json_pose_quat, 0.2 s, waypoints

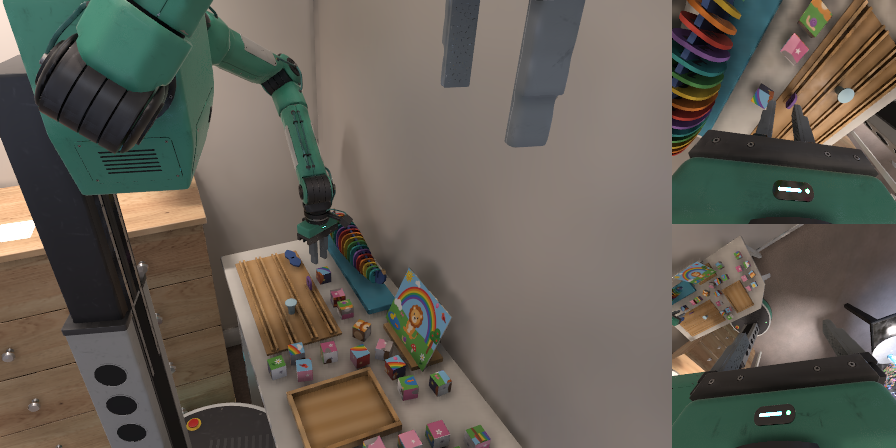R 420 -551 800, 0 0 -100, 0 -100 0, 110. L 350 251 122, 0 0 -100, -76 -66 0, 25. Base. Camera 292 -847 889, 8 85 -52, 99 -11 -2
{"right": {"position": [0.420, -0.551, 0.800], "rotation": [0.000, -1.000, 0.000, 0.001], "gripper": 0.110}, "left": {"position": [0.350, 0.251, 0.122], "rotation": [0.002, 0.910, -0.415, 0.000], "gripper": 0.025}, "base": [0.000, 0.000, 0.000]}

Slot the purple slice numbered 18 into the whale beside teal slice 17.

{"left": {"position": [0.332, 0.261, 0.109], "rotation": [0.002, 0.872, -0.489, 0.000]}}
